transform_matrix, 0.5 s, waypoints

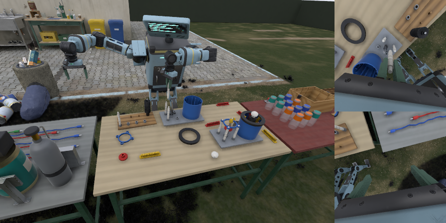R 222 -708 329, 0 0 -100, 0 -100 0, 110. L 413 -73 305, 0 0 -100, -87 -49 0, 15. Base. Camera 1401 -347 833, -77 22 -59, 24 97 4
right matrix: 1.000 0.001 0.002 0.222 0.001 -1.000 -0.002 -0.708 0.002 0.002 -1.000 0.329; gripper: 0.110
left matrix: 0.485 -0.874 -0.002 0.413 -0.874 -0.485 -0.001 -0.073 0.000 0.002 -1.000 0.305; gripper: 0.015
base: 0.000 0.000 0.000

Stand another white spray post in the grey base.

right matrix: 1.000 0.001 0.002 0.223 0.001 -1.000 -0.001 -0.709 0.002 0.001 -1.000 0.329
left matrix: 0.486 -0.874 -0.002 0.413 -0.874 -0.486 0.000 -0.074 -0.001 0.002 -1.000 0.305; gripper: 0.010
base: 0.000 0.042 0.001
